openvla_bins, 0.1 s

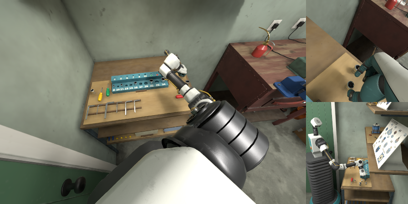R 185 -206 856, -8 40 91, 92 -33 23, 19, tips 15 23 124, 15 70 126, 7 43 74, -10 40 66, -21 39 60. Base. Head -43 55. Camera 658, 0 -57 -82

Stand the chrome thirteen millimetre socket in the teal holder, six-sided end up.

128 130 132 128 128 128 37 128 130 128 128 125 127 128 128 128 128 128 127 128 128 128 128 128 128 128 128
